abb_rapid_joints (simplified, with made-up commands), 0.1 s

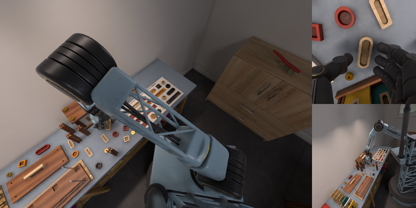R joints -74 52 -6 103 11 26 -49, 291 610 832, 0 0 -100, -33 94 0, 47, tips 0 -36 176, 30 34 178, 0 34 178, -30 34 178. Torso joints 590. Base. Camera 5 213 1723, 48 7 -87, 14 -99 0
MoveAbsJ [-74.0,51.5,-6.2,103.5,11.2,25.8,-49.3], v10, fine, tool0;
g_MoveTo 46.9;
Set_thumb [0.0,-36.2,176.1];
Set_index [30.3,33.7,178.0];
Set_middle [0.0,34.0,178.0];
Set_ring [-30.3,33.9,178.1];
Set_torso [589.7];
Set_base [0.0,0.0,0.0];

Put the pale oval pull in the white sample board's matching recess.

MoveAbsJ [-74.0,51.7,-6.1,103.4,11.2,25.5,-49.3], v20, fine, tool0;
Set_thumb [0.0,-36.1,176.1];
Set_index [30.3,34.1,178.0];
Set_middle [0.0,34.2,178.0];
Set_ring [-30.3,34.1,178.1];
Set_base [-0.1,0.0,0.0];
